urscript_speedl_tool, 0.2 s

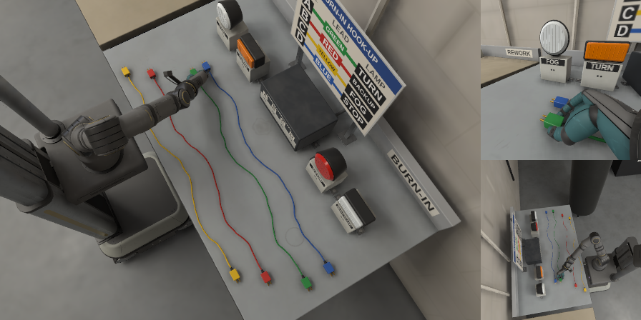R -169 1244 740, -31 74 60, 89 0 45, 8, tips 14 25 104, 13 54 105, 6 38 52. Base. Camera 1255, 0 95 32, 100 0 0

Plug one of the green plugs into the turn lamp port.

speedl(in_tool([0.002, 0.001, -0.002, 0.00, 0.00, 0.00]), a=5)
rq_move(255)
set_thumb([0.000, 0.006, -0.003])
set_index([-0.001, -0.005, -0.003])
set_middle([0.000, 0.000, 0.000])
set_base([0.000, 0.000, 0.00])
